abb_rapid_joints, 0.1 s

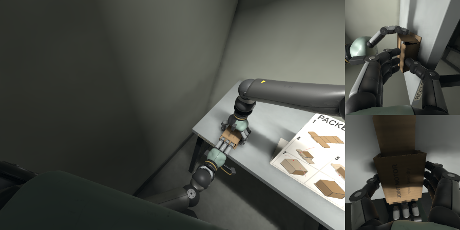R joints 94 17 -125 74 -64 10 -96, 592 -181 36, -2 -12 -99, -42 -90 11, 95, tips 0 -58 144, 23 55 147, 0 55 147, -23 55 147. L joints -1 2 -57 88 32 -5 2, 516 -144 47, 90 -41 -14, -13 6 -99, 11, tips 0 15 145, 23 -13 146, 0 -13 146, -23 -13 146. Torso joints 787. Base. Camera 127 20 687, 60 18 -78, 28 -96 0
T_ROB_R: MoveAbsJ [93.6,16.7,-125.1,74.2,-64.1,9.5,-96.4], vmax, fine, tool0;
T_ROB_R: g_MoveTo 94.6;
T_ROB_R: Set_thumb [0.0,-57.7,144.4];
T_ROB_R: Set_index [23.0,54.8,146.9];
T_ROB_R: Set_middle [0.0,54.6,146.5];
T_ROB_R: Set_ring [-23.0,54.8,146.5];
T_ROB_L: MoveAbsJ [-1.0,1.5,-57.0,88.3,32.2,-5.1,2.1], vmax, fine, tool0;
T_ROB_L: g_MoveTo 10.5;
T_ROB_L: Set_thumb [0.0,15.5,144.7];
T_ROB_L: Set_index [23.0,-12.6,146.2];
T_ROB_L: Set_middle [0.0,-12.8,146.4];
T_ROB_L: Set_ring [-23.0,-13.1,146.4];
Set_torso [786.5];
Set_base [0.0,0.0,0.0];

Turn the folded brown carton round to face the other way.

T_ROB_R: MoveAbsJ [92.7,10.1,-127.5,66.1,-68.9,14.0,-98.5], vmax, fine, tool0;
T_ROB_R: g_MoveTo 94.2;
T_ROB_R: Set_thumb [0.0,-56.3,145.4];
T_ROB_R: Set_index [23.0,55.7,146.8];
T_ROB_R: Set_middle [0.0,55.5,146.4];
T_ROB_R: Set_ring [-23.0,55.4,146.5];
T_ROB_L: Set_thumb [0.0,15.4,144.8];
T_ROB_L: Set_index [23.0,-12.7,146.2];
T_ROB_L: Set_middle [0.0,-12.9,146.4];
T_ROB_L: Set_ring [-23.0,-13.2,146.4];
Set_base [-0.1,-0.1,0.0];
